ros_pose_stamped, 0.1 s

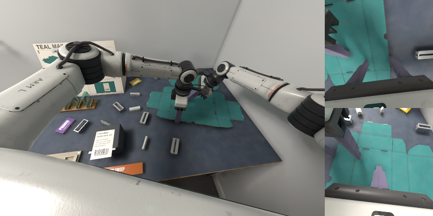R 611 -36 19, 4 50 -87, 100 -3 3, 0. L 488 3 30, 4 0 -100, -100 -3 -4, 79. Base. Head 12 52. Camera 139 16 507, 60 13 -79, 21 -98 0
right_pose: {position: {x: 0.6106, y: -0.0364, z: 0.0189}, orientation: {x: -0.691, y: -0.676, z: -0.193, w: 0.170}}
right_gripper: {position: 0.0000}
left_pose: {position: {x: 0.4885, y: 0.0026, z: 0.0304}, orientation: {x: -0.719, y: 0.695, z: -0.013, w: 0.013}}
left_gripper: {position: 0.0787}
base: {forward: 0.0000, left: 0.0000, turn_left: 0.000}
head: {pan: 0.209, tilt: 0.909}

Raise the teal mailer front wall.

right_pose: {position: {x: 0.6032, y: -0.0402, z: -0.0039}, orientation: {x: -0.694, y: -0.678, z: -0.172, w: 0.172}}
right_gripper: {position: 0.0004}
left_pose: {position: {x: 0.5016, y: 0.0046, z: 0.0330}, orientation: {x: -0.721, y: 0.692, z: -0.025, w: 0.023}}
left_gripper: {position: 0.0762}
base: {forward: -0.0001, left: 0.0000, turn_left: 0.000}
head: {pan: 0.207, tilt: 0.907}
